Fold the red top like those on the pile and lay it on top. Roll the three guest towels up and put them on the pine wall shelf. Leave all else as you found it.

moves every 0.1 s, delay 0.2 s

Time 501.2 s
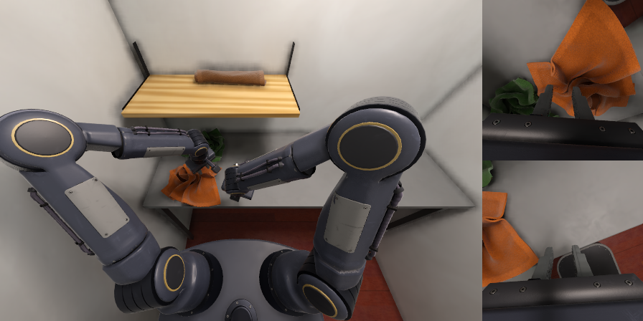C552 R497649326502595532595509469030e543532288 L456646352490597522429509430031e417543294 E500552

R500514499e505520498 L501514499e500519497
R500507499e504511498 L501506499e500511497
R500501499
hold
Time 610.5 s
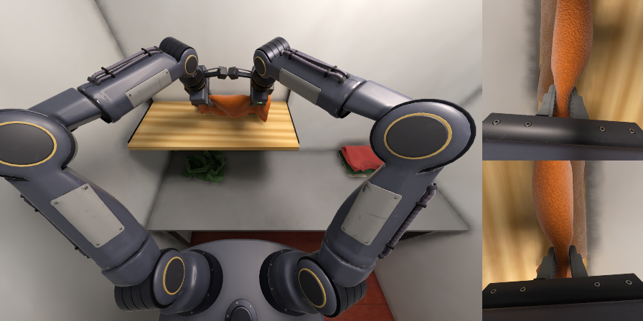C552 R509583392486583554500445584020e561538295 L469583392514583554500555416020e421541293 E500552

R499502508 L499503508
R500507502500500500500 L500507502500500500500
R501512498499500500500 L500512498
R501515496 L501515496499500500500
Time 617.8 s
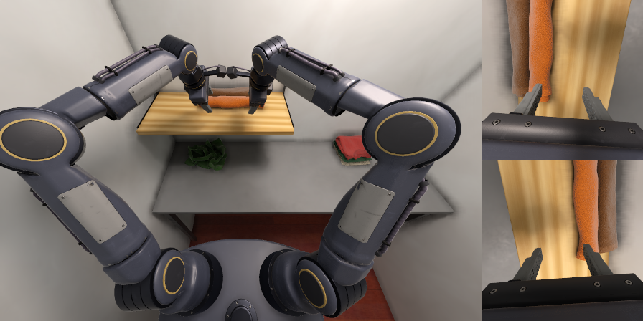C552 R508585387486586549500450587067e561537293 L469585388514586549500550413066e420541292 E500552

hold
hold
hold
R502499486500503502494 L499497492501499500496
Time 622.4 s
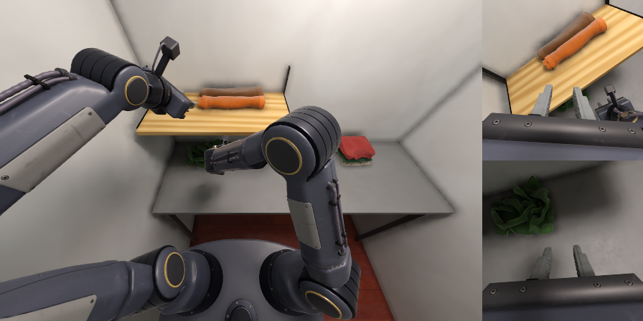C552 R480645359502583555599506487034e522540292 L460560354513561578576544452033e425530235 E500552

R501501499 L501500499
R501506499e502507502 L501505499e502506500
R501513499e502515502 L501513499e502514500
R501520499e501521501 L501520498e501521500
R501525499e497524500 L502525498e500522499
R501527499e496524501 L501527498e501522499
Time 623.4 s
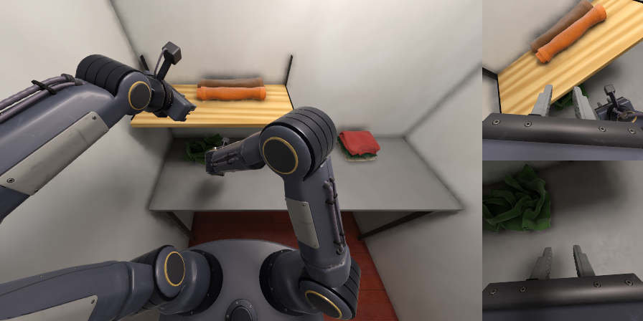C552 R480647359502583555599506487034e521542292 L460562354513561578576544452033e425531234 E500552

R500520499e500522500 L501521498e500522500
R500521499e500522500 L501520499e500522501
R501522499e500523500 L501521499e500523501
R501521499e501522500 L501520499e500522501
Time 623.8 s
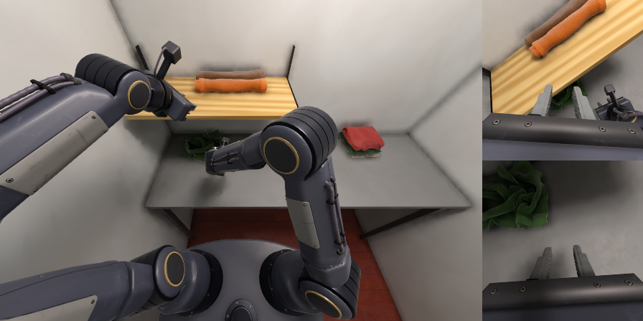C552 R480647359502583555599506487034e521542292 L460562354513561578576544452033e425531234 E500552

R501518499e503521499 L501518498e500522500
R501512499e504517499 L501512499e500519501
Re503509499
hold
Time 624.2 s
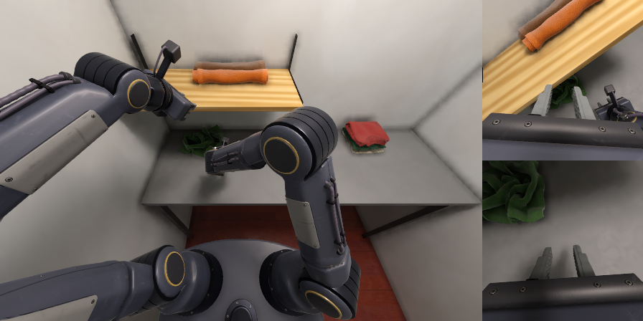C552 R480646359502583555599506487034e522541292 L460561354513561578576544452033e425531234 E500552

hold
hold
hold
R495504517500501499500 L501500498
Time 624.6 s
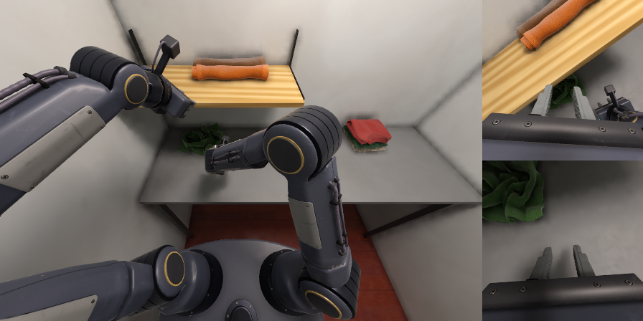C552 R480645359502583555599506487034e522540292 L460560354513561578576544452033e425530235 E500552

R489509535499501498500
R486512544499502498500
R487511541499502498500
R488510537
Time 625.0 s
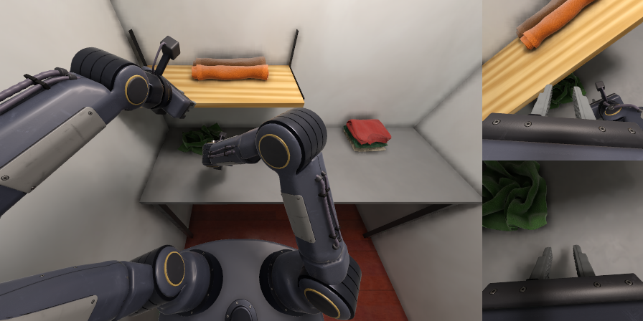C552 R476649372506584554599503485034e519547300 L460560354513561578576544452033e426530234 E500552

R490510532499501499500
R492510526
R494510522500501499500
R495509515
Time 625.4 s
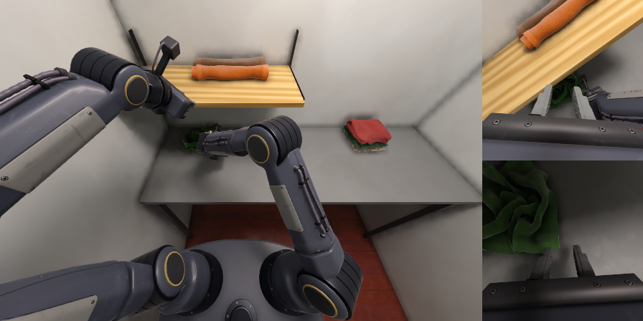C552 R472653384508585552599501483034e515558309 L460560353513561578576544452033e426530234 E500552

R497509509
R499509504
R500509501
R500510499
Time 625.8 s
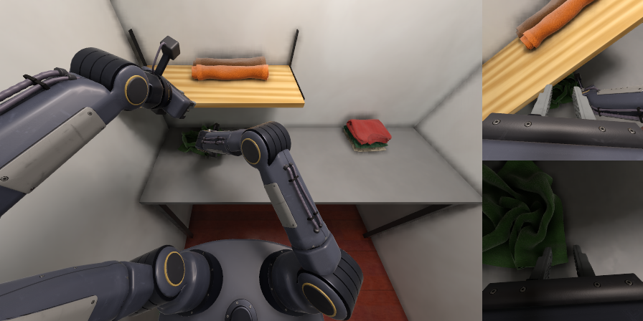C552 R470657389509585552598501482034e512564312 L460560353513561578576544452033e426530234 E500552

R501510499
R501508499
R501505499
hold
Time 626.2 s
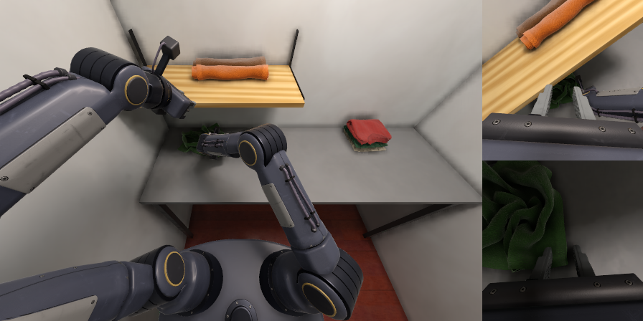C552 R470661389509584553598501483034e511566313 L460560353513561578576544452033e426530234 E500552

hold
R501504499499500499496
hold
R501504499499500500491
R501504499
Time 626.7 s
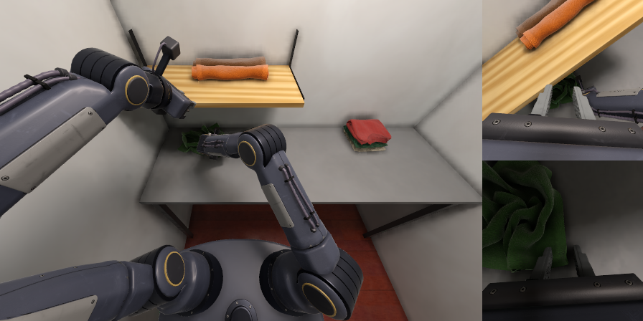C552 R470661389509584553598501483033e511566313 L460560354513561578576544452033e425530235 E500552

R502503499499500499493
R501503499
R501504499500500499494
hold
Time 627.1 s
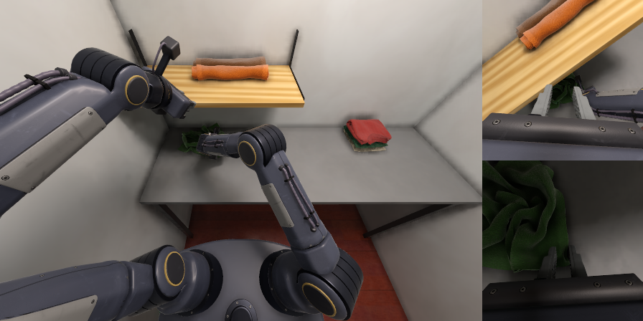C552 R469661389508585553599501483018e511566314 L460560354513561578576544452033e426530234 E500552

R501504498500500499494
R500504499499500499494
hold
hold
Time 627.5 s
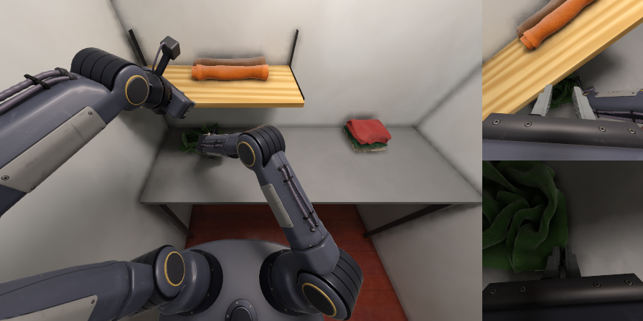C552 R469661389509584553599501483006e510567313 L460560354513561578576544452033e426530234 E500552

hold
R501504499500500500490
hold
hold
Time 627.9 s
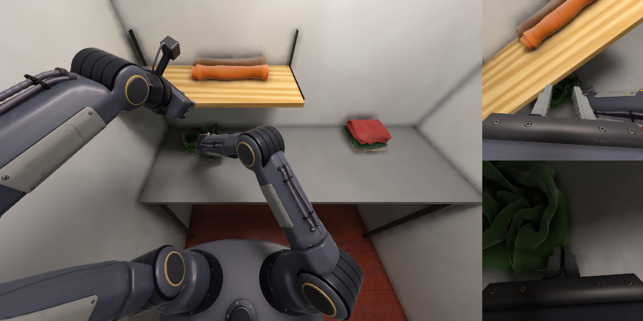C552 R469661389509584553599500483004e510567313 L460560354513561578576544452033e426530234 E500552

R502502495499500500500
R503499490
R503498486e504492497 L501499499
R503497484
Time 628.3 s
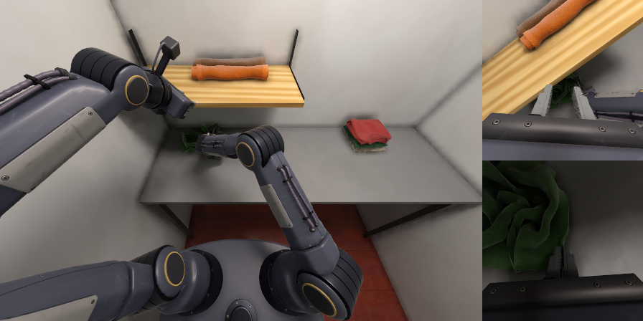C552 R469660388509584553599501483003e510565312 L460560354513561578576544452033e426530234 E500552

R504497481499500500500
R504497477498500500500
R504497471497499500500
R505498467495499500500
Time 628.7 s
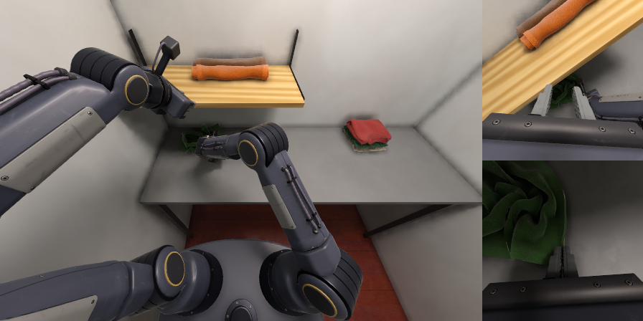C552 R470660382509585552599500483003e511561309 L460560353513561578576544452033e426530234 E500552

R505498463494498500500
R506498461493498500500
R507498459493498501500
R508498460492498501500
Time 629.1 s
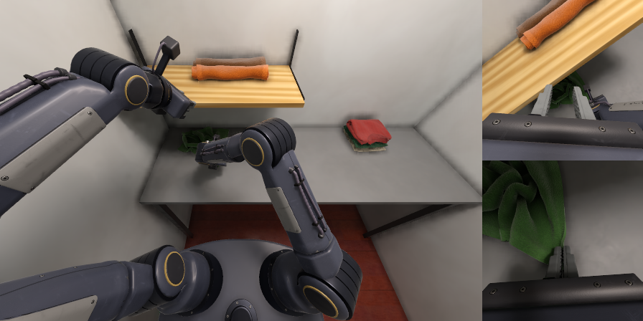C552 R472659368508588547599499485003e514554305 L460560354514561578576544452033e426530234 E500552

R509498461492497501500
R509499463492497501500
R510499467493497501500
R511499472494496501500
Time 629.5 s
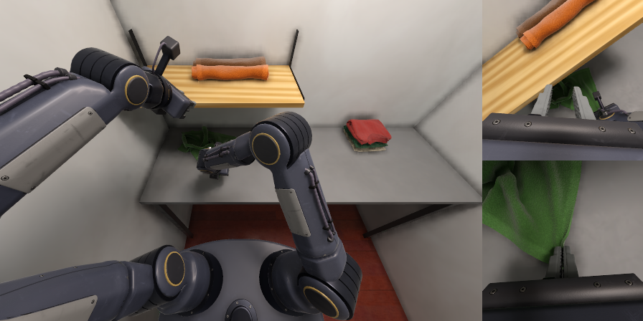C552 R475658352505593537599499489003e520548301 L460560354514561578576544452033e426530234 E500552

R515499476495496501500e519492499
R519499480495495501500
R525498482496495501500
R530498484496494501500
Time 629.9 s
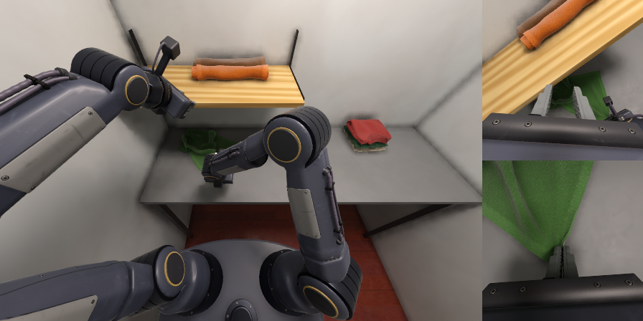C552 R481658341502596529600500495003e527544300 L460560354514561578576544452033e426530234 E500552

R535499485496493502500
R539500486496492502500
R542499488497492502500
R540499491497492502500
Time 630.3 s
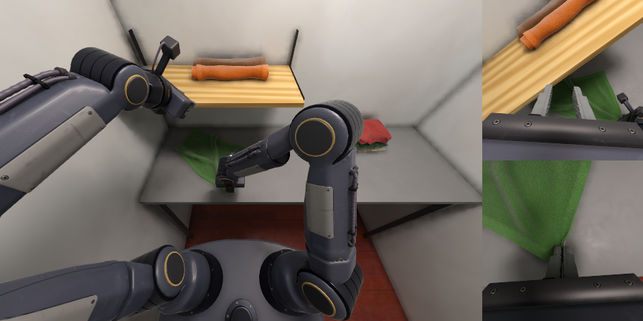C552 R494658335496597524600503504003e540540299 L460560354514561578576544452033e425530234 E500552

R527499494
hold
hold
hold
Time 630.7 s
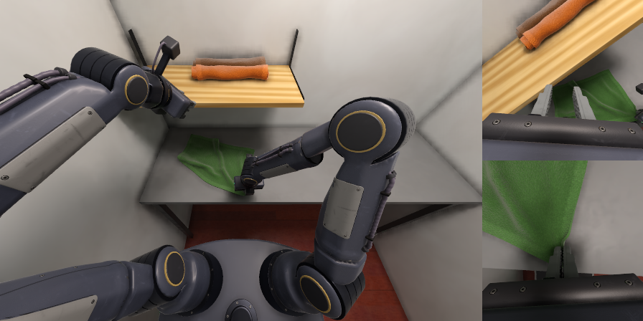C552 R505658332493598521599505511003e550538297 L460560354513561578576544452033e425530234 E500552

hold
hold
B500495500
B500486500
R502500499500499501500 B500475500
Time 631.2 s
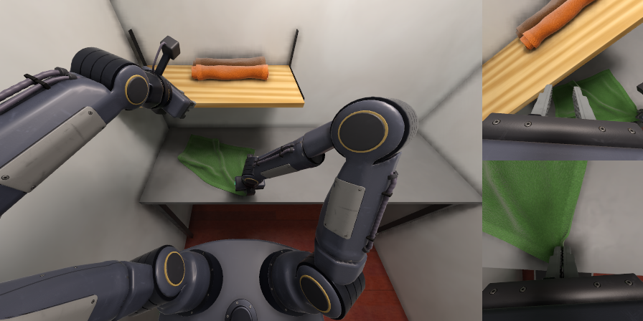C552 R505658332493598521599504511003e551538297 L460560354513561578576544452033e426530234 E500552

B500465500
B500457500
R500499499 B500448501
B500440501
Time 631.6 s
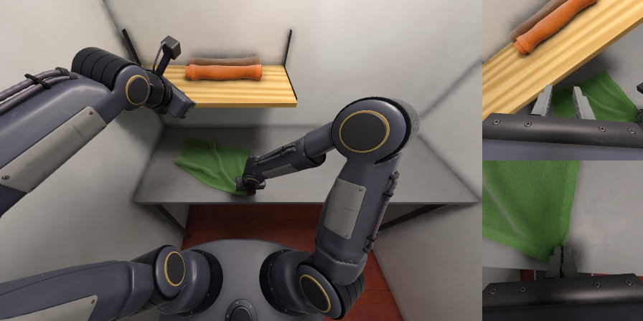C552 R506658332493598521599505512003e551538297 L461560354514561578576544452033e426530234 E500552

B500435501
B500432500
B500428500
B500428500
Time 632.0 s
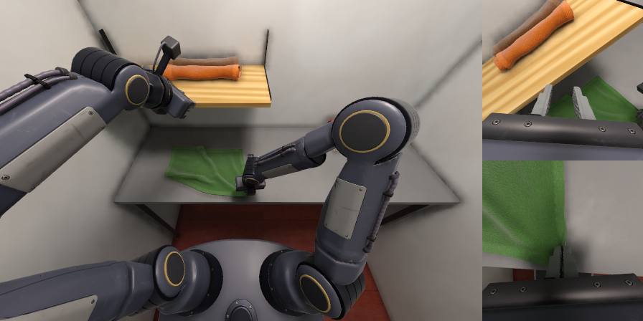C552 R505658332492598521599505512003e555538297 L460560354514561578576544452033e429530234 E500552

B500427501
B500429501
B500433500
B500438500
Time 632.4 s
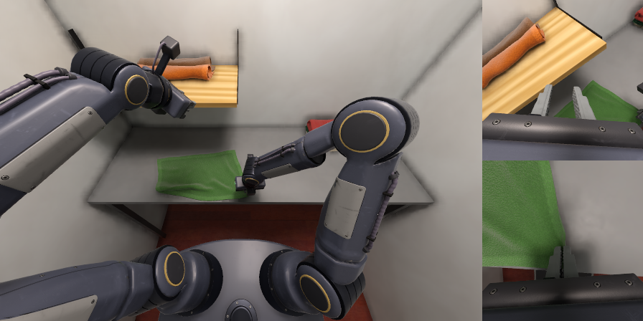C552 R505658332492598521599505512003e554538297 L460560354513561578576544452033e429530234 E500552

B500443500
B500451501
B500458500
B500468500
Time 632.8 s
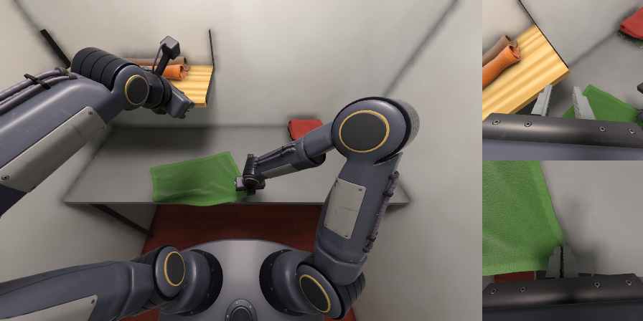C552 R505658332492598521599505512003e553538297 L460560354513561578576544452033e427530234 E500552

B500479500
B500490500
hold
hold
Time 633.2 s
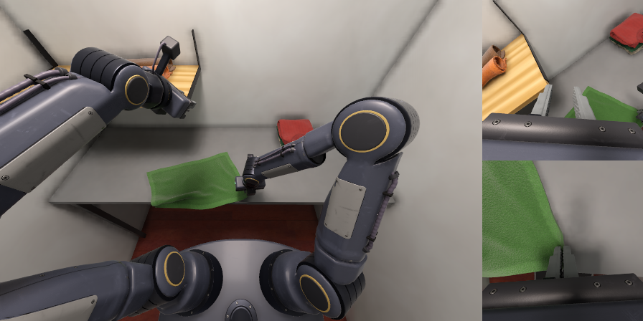C552 R505658332492598521599506512003e550538297 L460560354513561578576545452033e425530234 E500552

hold
hold
hold
L496519496496500501500
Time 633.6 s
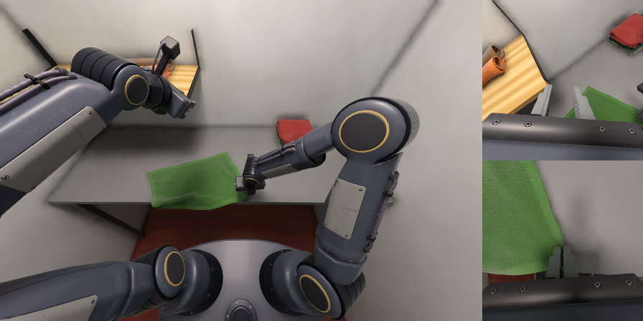C552 R505658332493598521599505512003e551538297 L460560354513561578576544452033e425530234 E500552

L492539494492499502500
L491549494489499503500
L493547495489499503500
L494546496490500504500
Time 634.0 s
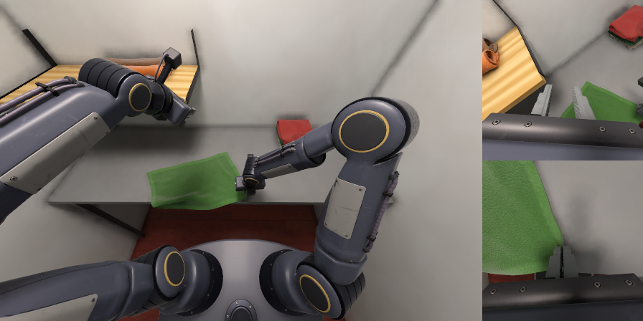C552 R505658332492598521599505512003e551538297 L458573352511568572575542449033e425530236 E500552

L495545496490501505500
L496543496490501505500
L497542496490501505500
L498540497491502506500
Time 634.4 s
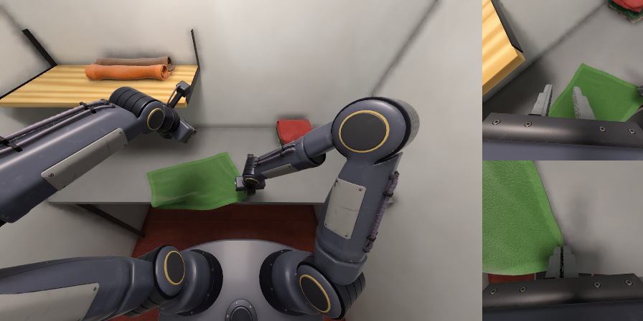C552 R505658332492598521599505512003e551538297 L456589351508577563573539444033e422529244 E500552

L499537498491503506500
L500535498491503507500
L500534499491503507500
L500531499491503507500
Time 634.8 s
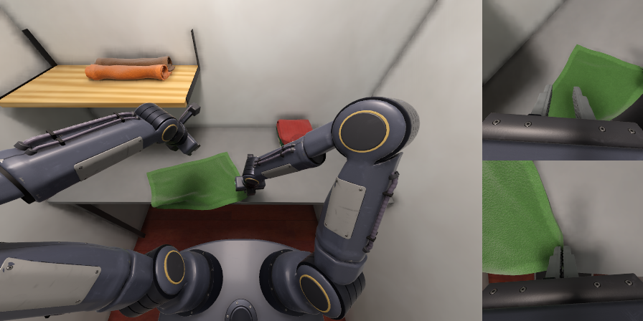C552 R505658332492598521599505512003e551538297 L455607350502586550567536435033e418531256 E500552

L500531499491504507500
L502528501492505507500
L504527504492506507500
L508526509491507508500e497517546
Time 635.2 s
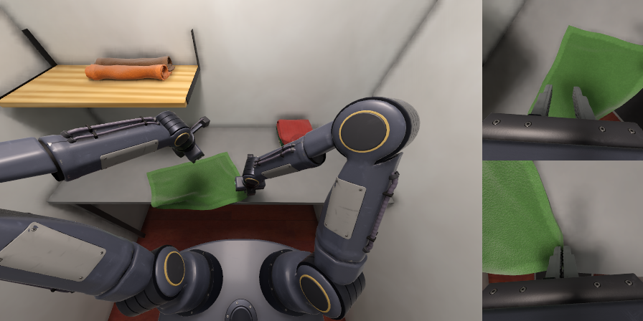C552 R505658332492598521599505512003e551538297 L455619351496591541561534428033e415534270 E500552

L510525513491508509500e500520550
L514523518491510509500
L516522521491511509500
L519522524491513510500
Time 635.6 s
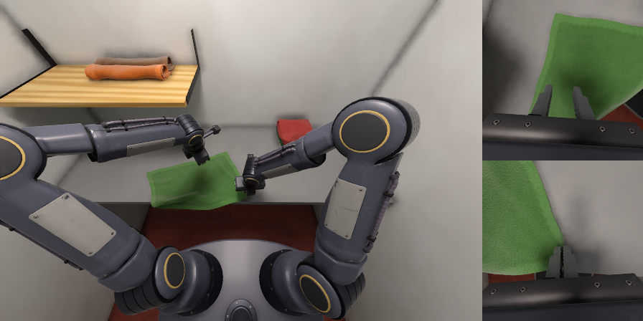C552 R505658332492598521599505512003e551538297 L459631356488595528547530417033e416541289 E500552

L521521527491514510500
L519516524492512508500
L515510519494510506500
L512507516496508505500
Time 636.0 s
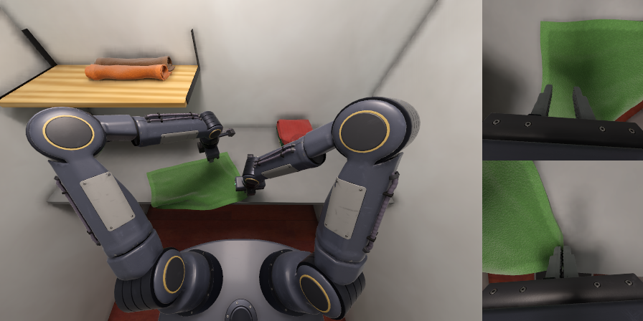C552 R505658332492598521599505512003e551538296 L466639366481596519529524407033e424552308 E500552

L512508516496508505500
L513508517495508505500
L514507517495508505500
L513506517495509505500
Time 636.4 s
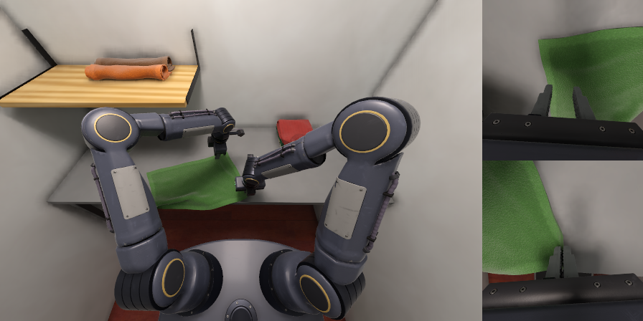C552 R505658332492598521599505512003e551538296 L471643373475596514516519403033e431559317 E500552

L513506515495508504500
L508504510497505502500
L503501503499502501500
hold
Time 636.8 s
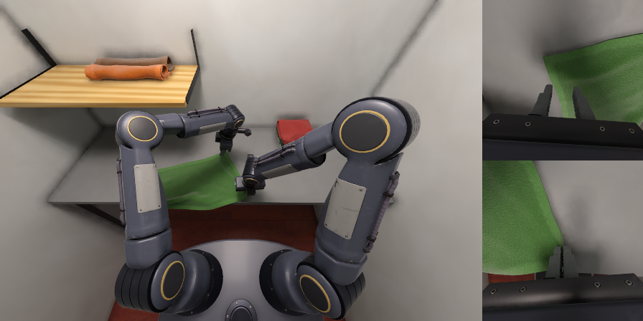C552 R505658332492598521599505512003e550538296 L476646380471595510504511401033e439565323 E500552

hold
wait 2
L500499500
L499499500
L499499500
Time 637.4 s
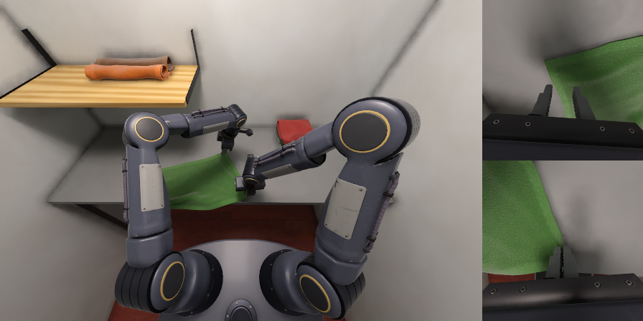C552 R505658332492598521599505512003e551538296 L476645380471595510503511401033e439565323 E500552

hold
hold
hold
L501508507497498500500
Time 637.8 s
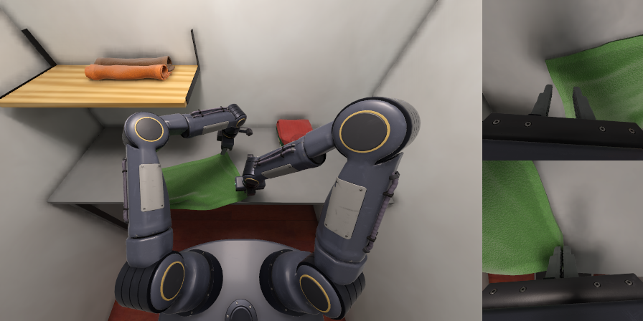C552 R505658332492598521599505512003e551538296 L476645380471595510503511401033e439565323 E500552

L501516515494496500500
L500521517493496499500
L499518514494496500500
L499515510496497500500
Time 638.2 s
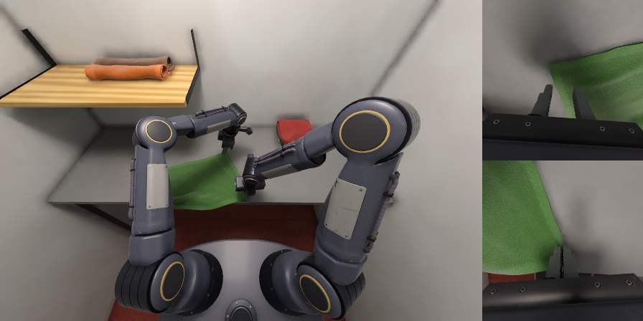C552 R505658332492598521599505512003e550538296 L476651385471596502507505400033e443573327 E500552

L501514507497498500500
L500513503
L500512500e500511504
L500510499
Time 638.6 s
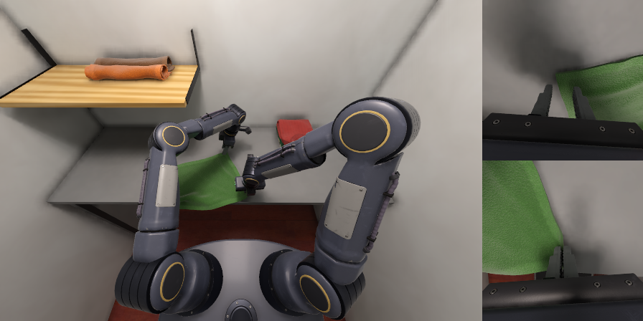C552 R505658332492598521599505512003e551538296 L476657388471596496510499401033e447580330 E500552

L500510499
L500508499
L500505499
hold
